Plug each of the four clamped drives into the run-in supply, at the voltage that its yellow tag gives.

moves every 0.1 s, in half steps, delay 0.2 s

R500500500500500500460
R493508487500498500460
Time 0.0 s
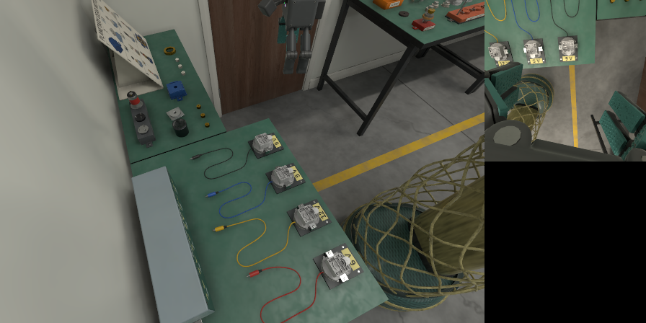C557 R529590383500600500496500600112e617448391

R481524467500496500460
R468542446500496500469
R457552432500494500500
R454556425500492500500
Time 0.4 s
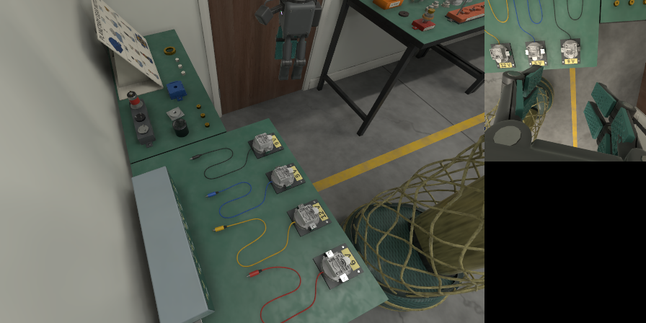C557 R525595376501600500494500600068e611451387

R454558425499492502500
R454558425499494502500
R453558423499494502500
R453558423499492502500
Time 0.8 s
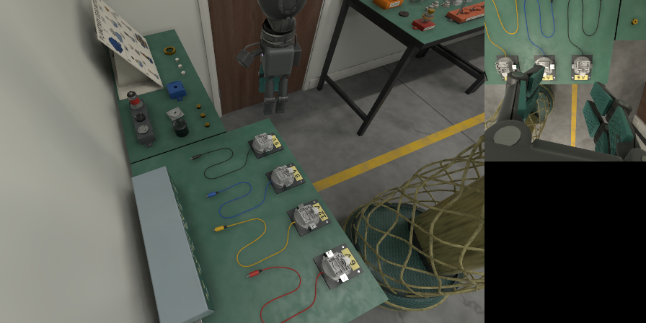C557 R515607360501600500488500599068e597462377

R452558424499492502500
R454558425499492502500
R454558425499492502500
R452558424499492502500
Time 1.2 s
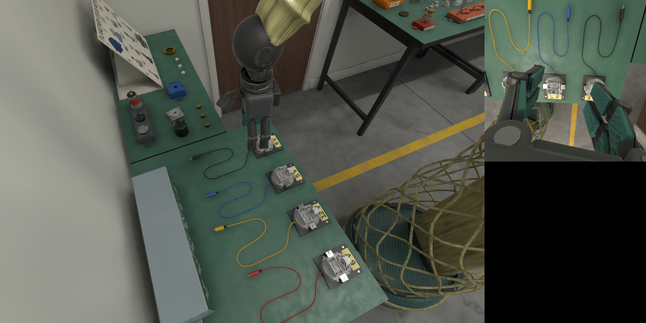C557 R505621343501600500482500598068e586475366

R452558424501492503500
R452558424501494503500
R455558423499494502500
R454558425499492502500
